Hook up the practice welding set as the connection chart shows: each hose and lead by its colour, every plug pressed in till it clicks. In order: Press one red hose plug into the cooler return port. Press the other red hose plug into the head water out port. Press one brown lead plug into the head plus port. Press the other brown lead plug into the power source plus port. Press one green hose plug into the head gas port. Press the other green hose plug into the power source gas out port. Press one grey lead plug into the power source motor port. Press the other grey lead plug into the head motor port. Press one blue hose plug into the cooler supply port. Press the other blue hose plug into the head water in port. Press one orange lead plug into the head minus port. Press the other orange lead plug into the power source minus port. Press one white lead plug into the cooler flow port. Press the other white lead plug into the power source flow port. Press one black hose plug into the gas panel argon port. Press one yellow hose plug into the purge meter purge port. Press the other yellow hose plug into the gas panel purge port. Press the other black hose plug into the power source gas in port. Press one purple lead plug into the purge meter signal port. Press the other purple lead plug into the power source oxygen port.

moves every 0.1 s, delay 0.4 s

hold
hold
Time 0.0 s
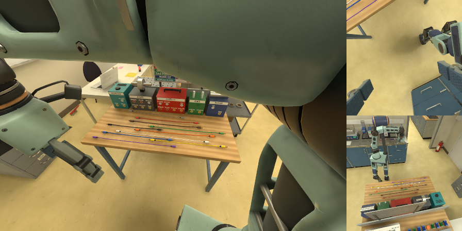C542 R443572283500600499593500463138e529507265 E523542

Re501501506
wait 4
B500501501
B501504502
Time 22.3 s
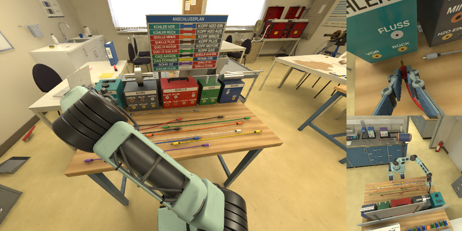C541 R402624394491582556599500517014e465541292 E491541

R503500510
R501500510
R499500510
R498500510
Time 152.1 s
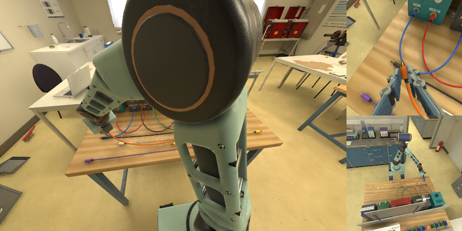C541 R415611350462582543567492574017e506509280 E491541

R523494539499518502500e489506506
R522497539500518502500e488507510
R522500541500519501500
R515505541500515501500
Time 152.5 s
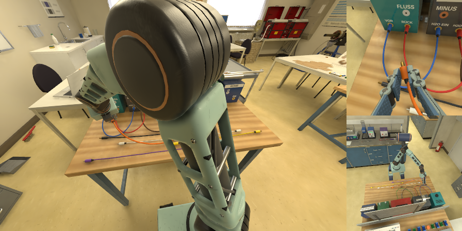C541 R420607366474583550585496552017e502511283 E491541

R507510541500510501500
R501510535500506501500
R498505527
R497500514
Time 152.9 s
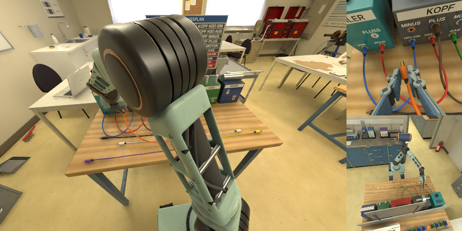C541 R429606384486583554597499526017e497514287 E491541

R498499505
hold
hold
hold
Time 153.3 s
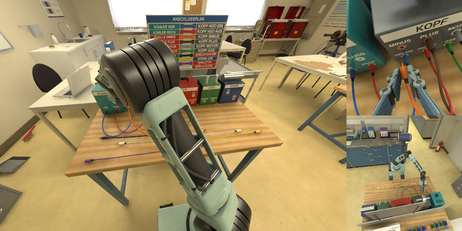C541 R431609397491583555599500516017e491521296 E491541

hold
hold
R503500503501500500500
R505500507
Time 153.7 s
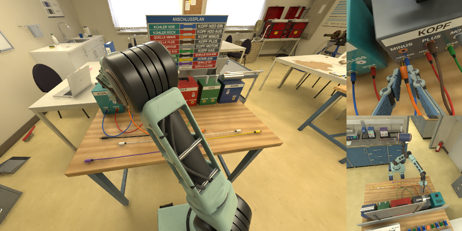C541 R430609400491583555599500516017e490522297 E491541

R504501509
R502501510500501500500
R500500510
R500499509
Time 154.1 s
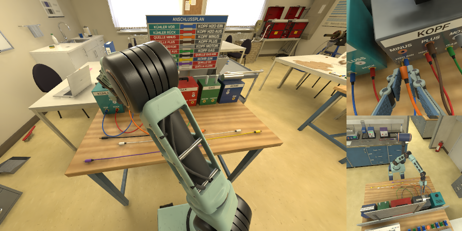C541 R431609401491582556599500516017e490522297 E491541

R499500509
R499501509
R498500510
R498499510
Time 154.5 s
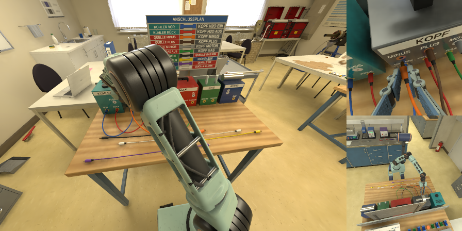C541 R432609405491582556599500516017e490523300 E491541

R499499512
R499499512
R498499514
R498499517
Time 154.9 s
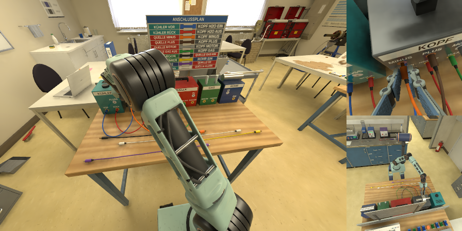C541 R431610409491583555599500515017e489525303 E491541

hold
hold
R499500511
R500500508
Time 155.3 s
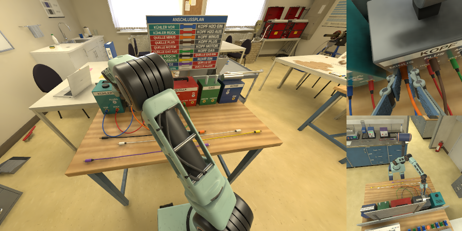C541 R431610411492584554599500515017e488528306 E491541

R500500504504500501500
R501500501
R501500501
hold
hold
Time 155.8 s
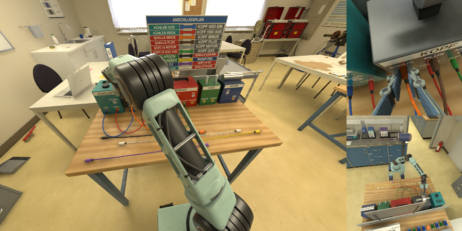C541 R430610411492584554599500516017e488528307 E491541

R501500501501500500511
hold
R500500500
hold
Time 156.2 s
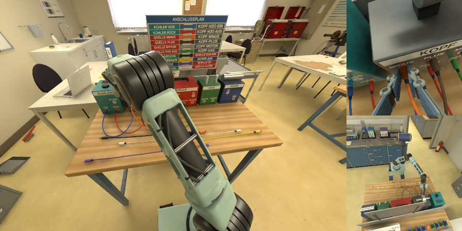C541 R431610411491583556599500516017e488526304 E491541

R500496497
R501489493
R506480485500501500500
R513474478499503500500
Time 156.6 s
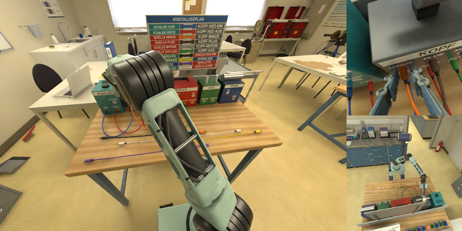C541 R431610411491582556599500516028e489526304 E491541

R523477476499507500500
R535488477500512500500
R543499480500516499500
R545504483499518499500
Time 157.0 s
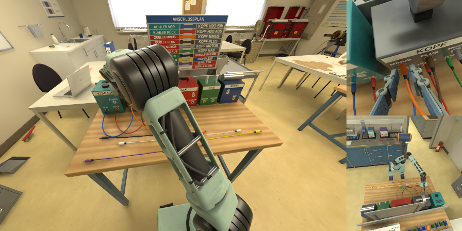C541 R433604406491582556599500515028e490523301 E491541

R545507485499518500500
R546507486499519500500
R546507485499519499500
R545507485500519499500
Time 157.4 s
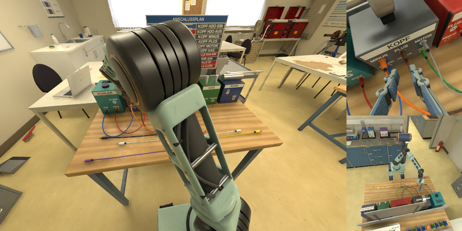C541 R448599397502582557600500496028e497515291 E491541

R545507485500519499500
R545506485499519500500
R545507485499519500500
R545507485500518499500
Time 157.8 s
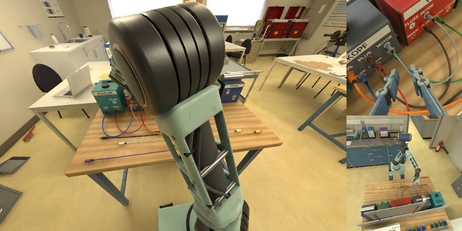C541 R468602391517582554595500469028e501512285 E491541

R545507484499518499500
R544506484499518500500
R545507485500519500500
R544507485500519499500
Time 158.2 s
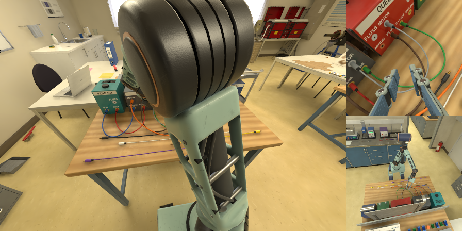C541 R488605385531582547583501444028e505510282 E491541

R545506484499519499500
R545505484499518500500
R545504484500518500500
R545504484500519500500
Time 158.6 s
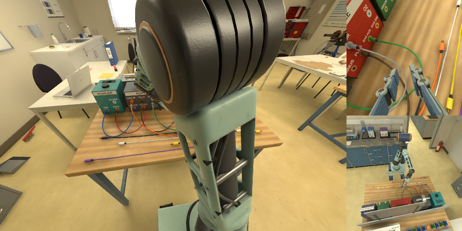C541 R507607378543582537565501424028e509509281 E491541

R542508485500517500500
R536515488499512499500
R526519491499507499500
R513519495500504500500
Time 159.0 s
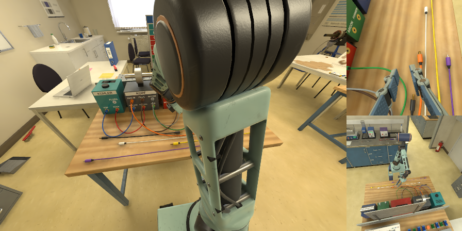C541 R527609372551582524541501409028e512508281 E491541

R503513498
R500506500
hold
hold
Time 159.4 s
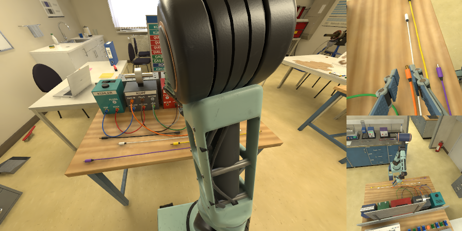C541 R541616367555582515526500403028e512508284 E491541

hold
R500505501497500499500
R500512501495500498500
R500518501494500497500
R500521500494500498500
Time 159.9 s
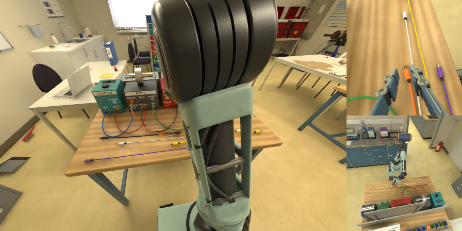C541 R541619367555582514525500403028e510509286 E491541

R501519501496499499500
R500516501
R500512500500500500500
R500509499
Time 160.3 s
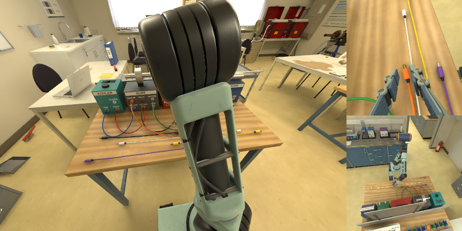C541 R541623367557582509525494403028e505512291 E491541

R500505500
hold
hold
hold
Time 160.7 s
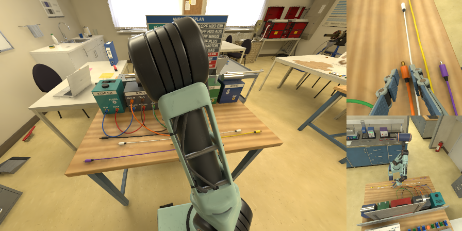C541 R542630367558581506525490404028e501516296 E491541

R500500500500500500472
hold
hold
hold
hold
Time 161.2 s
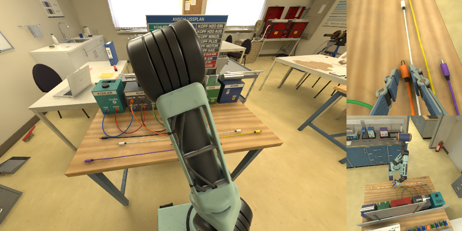C541 R542632367558581507525490404028e500516297 E491541

hold
R500495500
R499486500
R496476502500497500500
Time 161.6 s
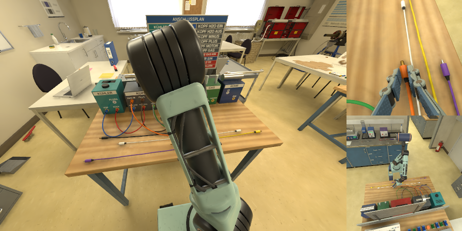C541 R542632367558581507525490404017e500516297 E491541

R492468506501492500500
R486470509501488500500
R481478512501484500500
R478487515501482500500
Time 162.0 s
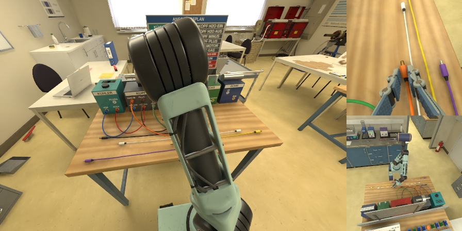C541 R542630367558581507525490404017e502515295 E491541

R476491516501481501500
R476492516501481501500
R476490515501481501500
R476489515501481501500
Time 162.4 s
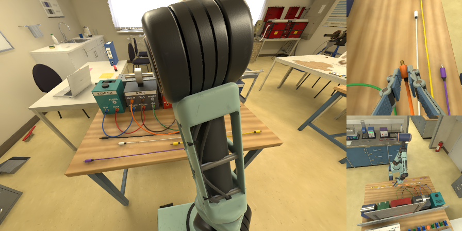C541 R536617371555581518542491409017e508510287 E491541

R477488515501481501500
R477487515501481501500
R477486515501481502500
R477487515501481502500
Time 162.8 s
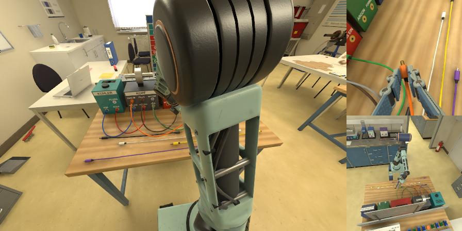C541 R525613378547582533565493425017e512508283 E491541

R477489515501481502500
R476491515501481501500
R475493516501481501500
R475496516500481502500
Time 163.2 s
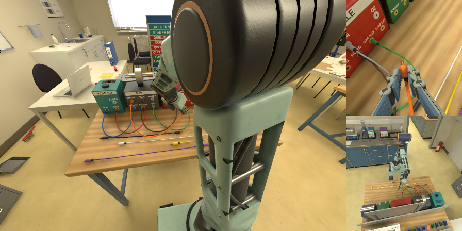C541 R515608384535582546584494446017e516506280 E491541

R475499515500482502500
R476504515501481502500
R479512513500481501500
R486523511500482501500
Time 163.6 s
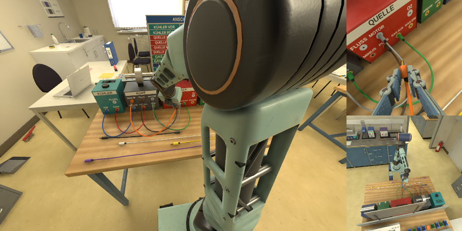C541 R504604391519582554596496472017e519506279 E491541

R493535510500484502500
R497540513500489501500
R498536520
R497526523500499500500
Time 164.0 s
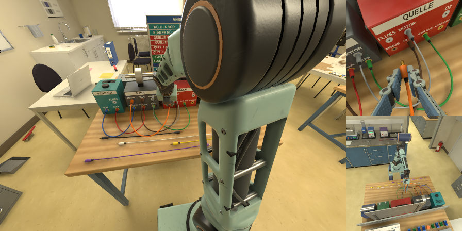C541 R494606397501582557600498500017e518507283 E491541

R497512522
R498502515
hold
R500500501
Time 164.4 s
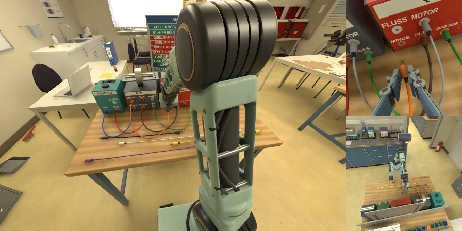C541 R491621403491582556599500516017e516511295 E491541

hold
hold
R502500502
R505500505501499501500
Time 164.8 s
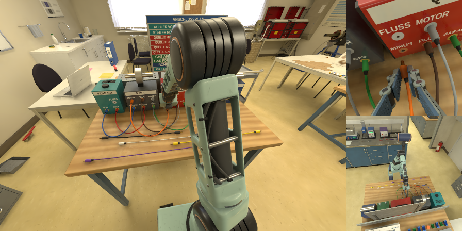C541 R490624410491582556599500516017e514514301 E491541

R505501508
R503501509
R500500510
R499500509
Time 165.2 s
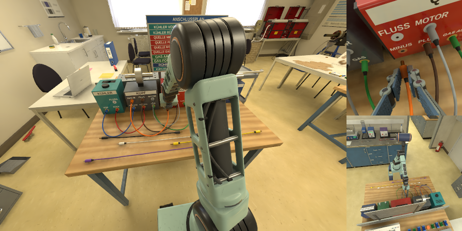C541 R491625411491582556599500516017e514514302 E491541

R499500510
R499500510
R499499510
R499500509
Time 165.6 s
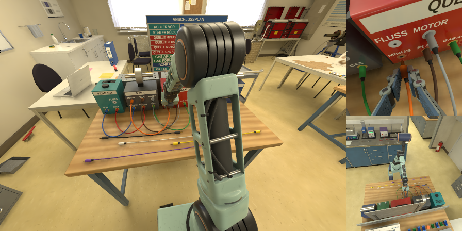C541 R492625415490582556599501517017e516515305 E491541

R498500511
R498500512
R498499514
R498499516
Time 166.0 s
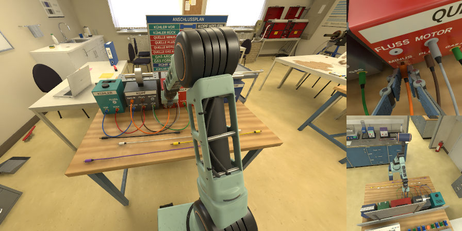C541 R491625418490582556599501517017e516517308 E491541

R498499513
hold
R498499510
R499499508
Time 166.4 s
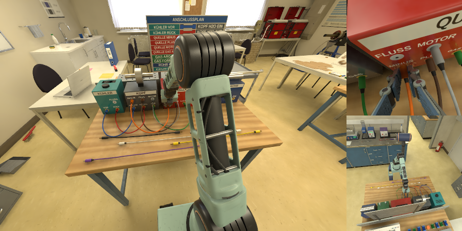C541 R491625421490583554599501517017e515519311 E491541

R499499504
R500499501
R500499500
hold
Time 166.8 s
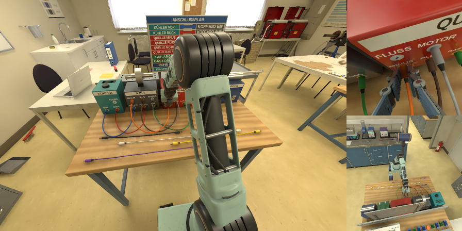C541 R491625421490584554599501517017e515519311 E491541

hold
R500499500501500500510
R500499500501500500507
R500500500
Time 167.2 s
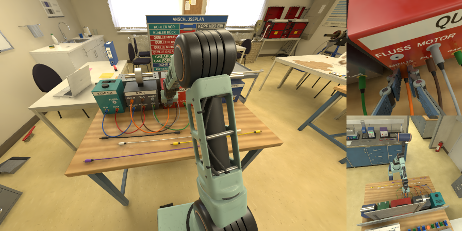C541 R491625420490582556599501517017e516518309 E491541

hold
R500497497
R501489492
R503479485
R504470478
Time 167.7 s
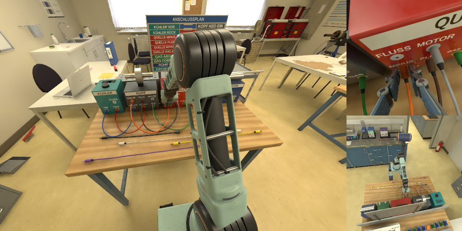C541 R491625420490582557599501517024e515518309 E491541

R503464473500499500500
R500462469499497500500
R493468467499492499500
R484480469499486499500
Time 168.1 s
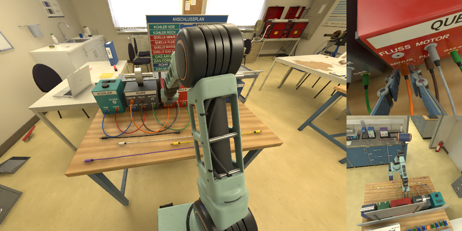C541 R492620417490582557599501517024e517515305 E491541

R477491472499482500500
R474498475499481500500
R474502476500481500500
R473503476500481500500
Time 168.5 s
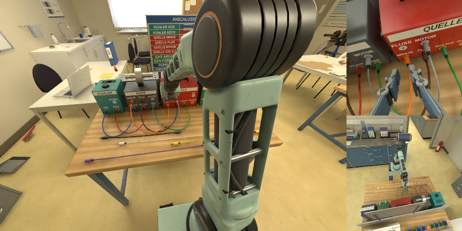C541 R491605404487582556597500523024e522508289 E491541

R474504476500481500500
R474505477499481500500
R474506476499481500500
R474506476500482500500
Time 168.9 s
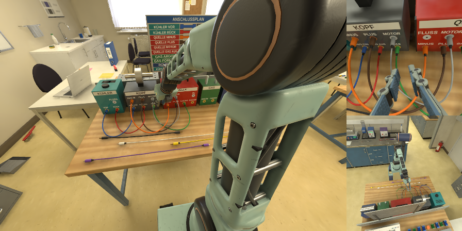C541 R481603393472582550588500548024e527506282 E491541

R474505476500481500500
R475506476499481500500
R474506476499481500500
R475505476500482500500
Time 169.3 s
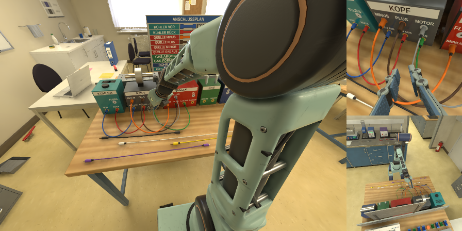C541 R470605382460582540571500571024e527506281 E491541

R475505476500482500500
R475506476500481500500
R474505476500481500500
R475504476500482500500
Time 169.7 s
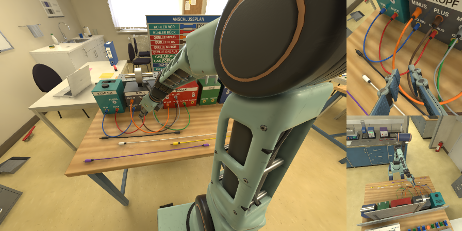C541 R459607371450582527549500587024e527506282 E491541

R475503475499482500500
R474502476499481500500
R475506477500482500500
R477514478500485500500
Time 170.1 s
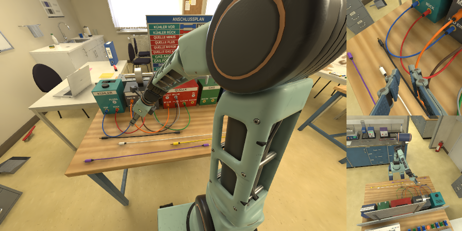C541 R448609361445582513523500597024e526507286 E491541

R483519483500489500500
R491519492500495501500
R498514497500498501500
R500507500
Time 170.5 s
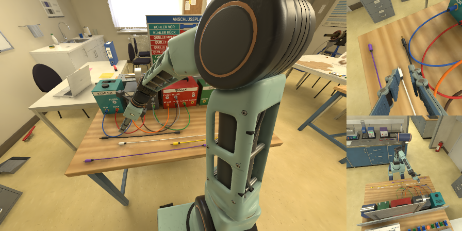C541 R437611350443582497495500600024e523508291 E491541

hold
hold
R501507500
R502515500
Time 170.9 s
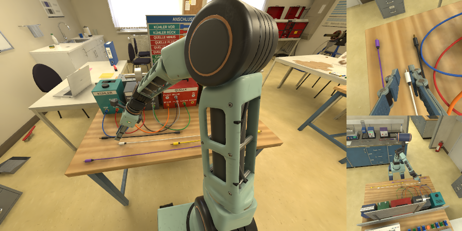C541 R432618345444582491485500599024e521511297 E491541

R502521501500501500500
R501522501
R501520500
R501515500
